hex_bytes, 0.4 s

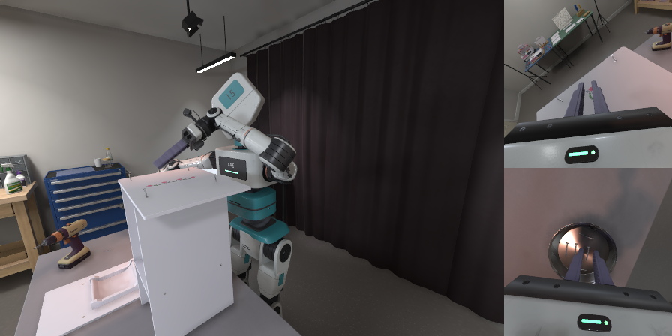R -747 676 1274, 4 100 4, -64 -1 77, 24. L -312 129 680, -70 56 -44, -28 35 89, 18. Base. Camera 703, -1 22 98, 100 3 0

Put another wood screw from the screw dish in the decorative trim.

8087FA812800800800FFF800800800800800800DB3800800800
